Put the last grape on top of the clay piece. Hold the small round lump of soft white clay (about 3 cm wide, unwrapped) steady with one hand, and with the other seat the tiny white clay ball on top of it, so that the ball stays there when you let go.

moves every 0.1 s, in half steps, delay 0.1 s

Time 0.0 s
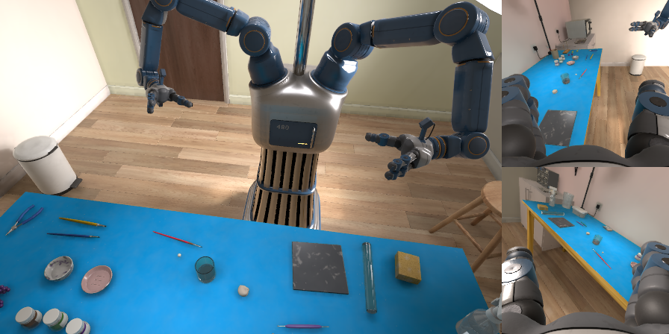C543 R430630469557507418422473443115t500428616i515570617m485570617e429556525 L590617390400507494494505600114t500572616i515429617m485429617e639556446

hold
R500504500 L500502500
R500512500e500514500 L500512500e500514500
R500526500e502526501 L500526500e500528500
R501536503e500538500 L500538500e500538500
R501546503e498544499 L500546500e501544498
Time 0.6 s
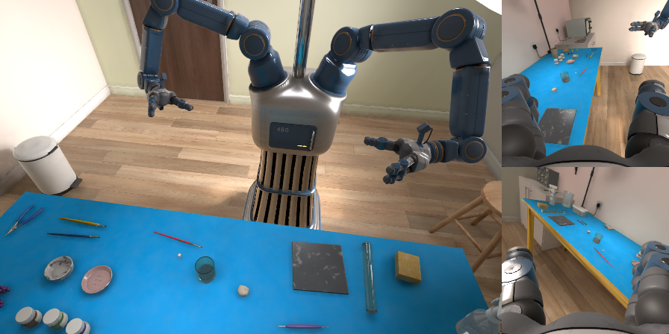C543 R430634469557507418422473443115t500428616i515570617m485570617e429559525 L590622390400507494494505600114t500572616i515429617m485429617e639560446

R500550500e496548500 L501548503e501546498
R500542500e497544501 L499542502e500542500
R500538500e500538500 L500538500e500540500
R500538500e500538500 L502538501e500540500
R500538500e500540500 L500540500e500540500
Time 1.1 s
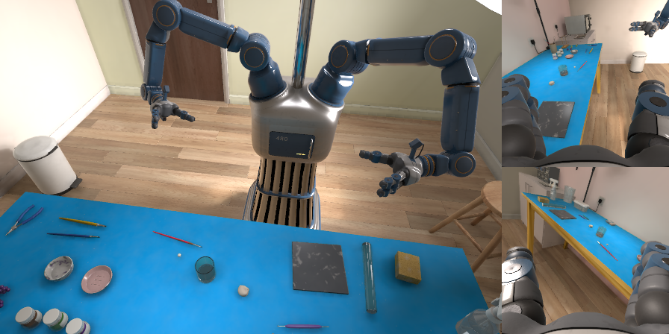C543 R430647469557507418422473443115t500428616i515570617m485570617e429571525 L590634390400507494494505600114t500572616i515429617m485429617e639572445

R500538500e500540500 L500540500e500540500
R500538500e500538500 L500538500e500538500
R499538502e500538500 L500536500e500536500
R499536502e500536500 L499534502e499536502
R500538500e500538500 L499536502e499538502
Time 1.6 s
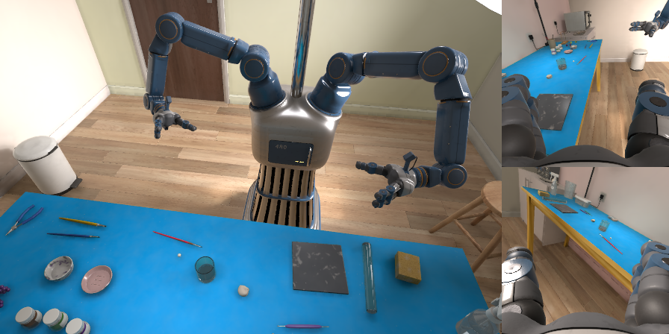C543 R430658469557507418422473443115t500428616i515570617m485570617e429582525 L590645390400507494494505600114t500572616i515429617m485429617e639583445

R502538501e500540500 L500538500e500540500
R502536501e502536501 L500536500e500538500
R500528500e504530500 L502528501e498532504
R500516500e504518500 L502516501e498520504
L500504500
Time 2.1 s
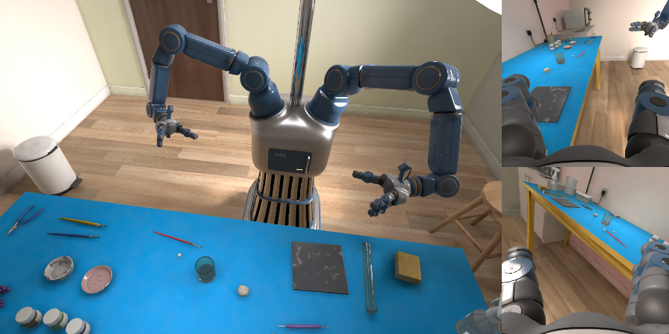C543 R430667469557507418422473443115t500428616i515570617m485570617e429592525 L590655390400507494494505600114t500572616i515429617m485429617e639593446

hold
hold
hold
hold
hold
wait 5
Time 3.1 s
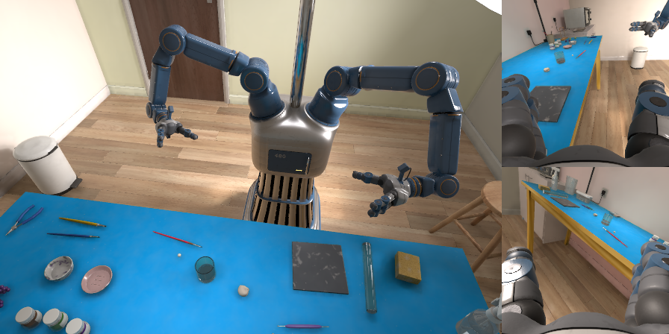C543 R430667469557507418422473443115t500428616i515570617m485570617e430593525 L590655390400507494494505600114t500572616i515429617m485429617e639594446

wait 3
R503498486501498507500t500504500i500495500m500495500 L489500495498496499500t500496500i500505500m500505500
R505498467504494515500t500510500i500489500m500489500 L476502486495492497500t500495500
R508498448505492521500t500512500i500488500m500488500 L464504478494490495500i500505500m500505500
R509498436506492523500t500511499i500490499m500490499 L455504473494486495500t500498500i500501500m500501500
R512498426506492525500t500510499i500490499m500490499 L448504470492484494500t500491503i500507502m500507502
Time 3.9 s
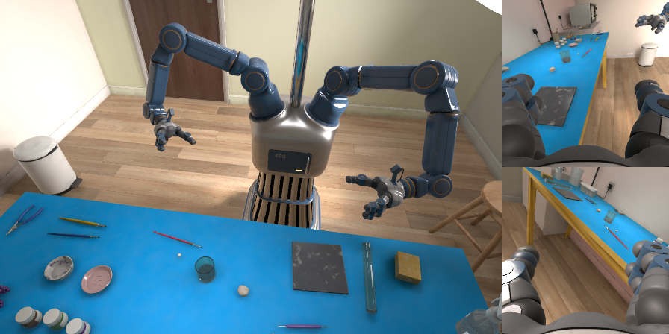C543 R432667458560518422430464438097t500439616i515559618m485559618e431589519 L583655386402509485486509599110t500567616i515435618m485435618e637592445

R514498422505492527500t500511500i500489500m500489500 L445504466492486494500t500497501i500502500m500502500
R513500419506492528500t500512499i500488499m500488499 L443504465492486494500t500492502i500506501m500506501
R513500419507490526500t500512497i500488497m500488497 L443506465492486494500t500489502i500509502m500509502
R512498421507490526500t500512495i500488495m500488495 L443506465491486496500t500503498i500497499m500497499
R514498422506492525500t500513493i500487493m500487493 L443506465491486496500t500506498
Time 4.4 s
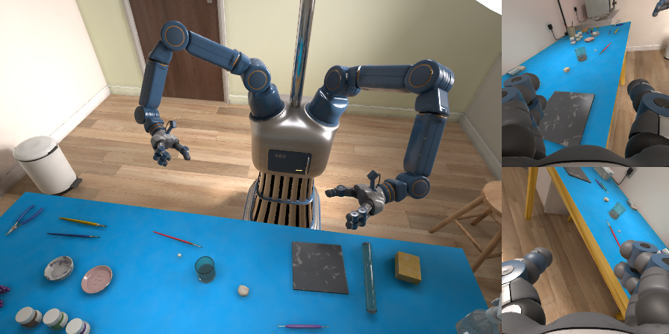C543 R436667436560538429447452430066t500455614i515543615m485543615e435584508 L567657376405513472474518595093t500557619i515442619m485442619e631592442

R515500420506492525500t500512494i500488494m500488494 L444506464492484494500
R513500419506492528500t500511496i500489496m500489496 L443506465492484494500
R513500419506492528500t500511498i500489498m500489498 L443506465492486494500
R515500420506492525500t500510499i500489499m500489499 L444508464494486495500
R514502422506492525500t500513500i500487500m500487500 L446508465494486495500
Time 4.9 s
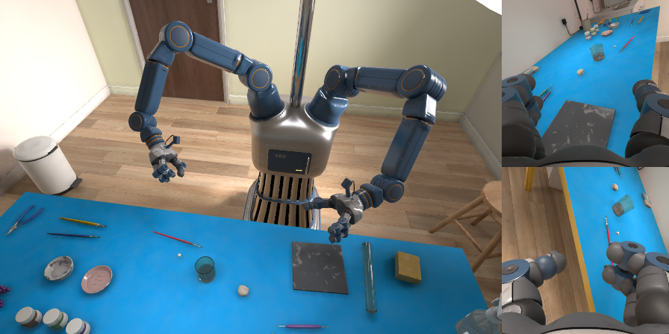C543 R439667415554554436465446424038t500469608i515529610m485529610e439582498 L552659367410515459464526589107t500565616i515436618m485436618e626594438

R512502421505492527500t500502499i500498499m500498499 L446508465492486494500
R515502420506492528500t500507496i500495497m500495497 L446510465492484494500
R515504420507492526500t500504500i500496500m500496500 L444510464491484496500
R515506420506492525500t500504498i500497499m500497499 L447510463491486496500
R514506422506490525500t500507497i500494498m500494498 L447510463492486494500
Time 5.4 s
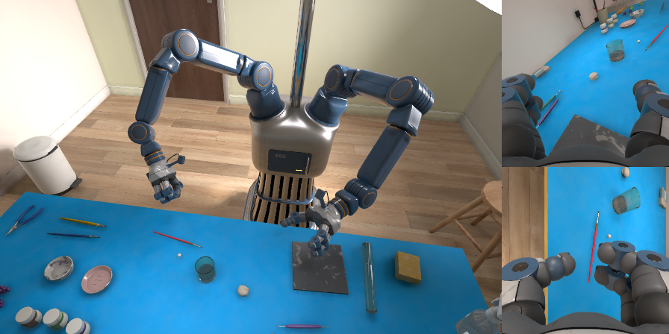C543 R443668393544570444485444418020t500479607i515521609m485521609e445584482 L537662356418516446453535581107t500566616i515436618m485436618e618601432

R514506422506490528500t500502501i500497501m500497501 L447512463492486494500
R515510420506492528500t500503499i500498499m500498499 L448514461492484494500
R515512420506492525500t500499503i500500502m500500502 L451518460492484494500
R513514424506492525500t500502499i500498499m500498499 L453518459491486496500
R511514432504492524500t500505497i500495498m500495498 L460520463491486496500
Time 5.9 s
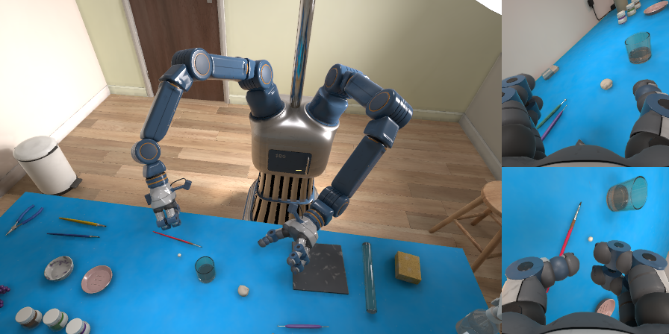C543 R447671370530582452507448415013t500482607i515518609m485518609e457591463 L522666345427515434445544571107t500566616i515436618m485436618e603608427

R511514441505492522500t500499501i500500501m500500501 L469520467494488495500
R509514455503496517500i500501501m500501501 L479516474496490496500
R506512470501498512500 L486512482496494498500
R503506486501498507500 L494508490498496499500
hold
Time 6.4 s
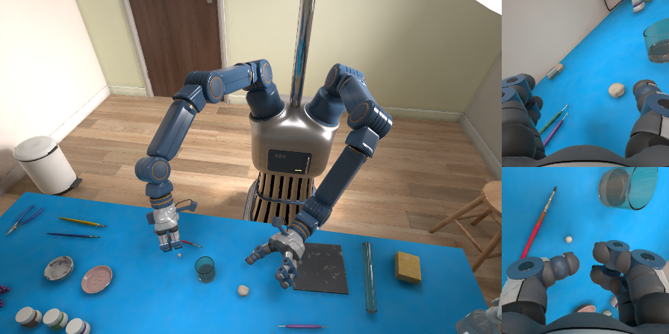C543 R450675357518588456520453414013t500482608i515517609m485517609e467603450 L515671337433514427441549564107t500566616i515436618m485436618e591616425

hold
hold
R500500500
R500502500
R500512500502496510500 L499500497
R498522499505492521500 L495502491498498499500
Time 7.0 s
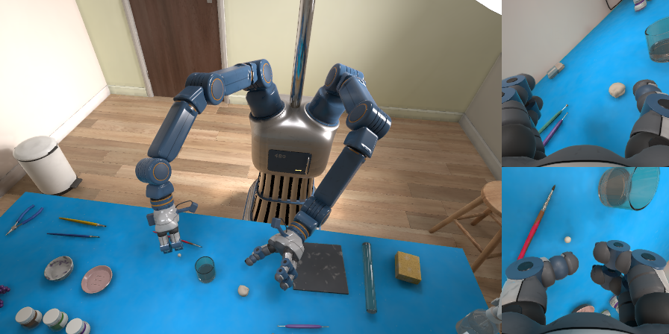C543 R450675357517588456521453414014t500481608i515517609m485517609e469604449 L515671337434515426440549563107t500566616i515436618m485436618e590617425

R501530498507492526500 L495506488
R499532497506492528500 L495508488498498499500
R500530500506490529500 L495508488496498498500
R500526500506490528500 L495510488
R502522501506492523500 L495510491498498499500
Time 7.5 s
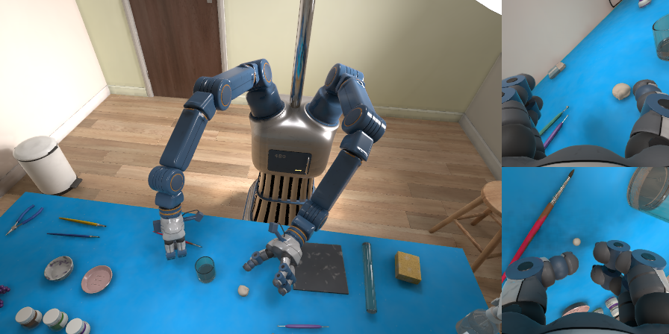C543 R450683356499592462537465414014t500481608i515517609m485517609e475606445 L514673334435514425440551562107t500566616i515436618m485436618e587620425

R500516500504494520500 L496508494498496499500
R502514501501496512500 L497508496
R502510501 L497504496
L498502499
hold
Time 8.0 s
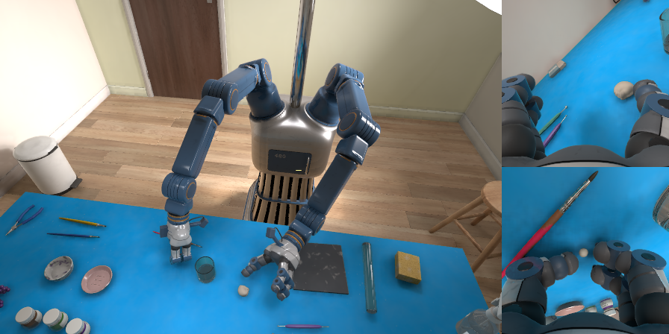C543 R450688356488593464546473415014t500481608i515517609m485517609e480607443 L513676332437514424439552560107t500566616i515436618m485436618e585624425

L502500501
hold
hold
R497504501
R498506499t500502500i500498500m500498500
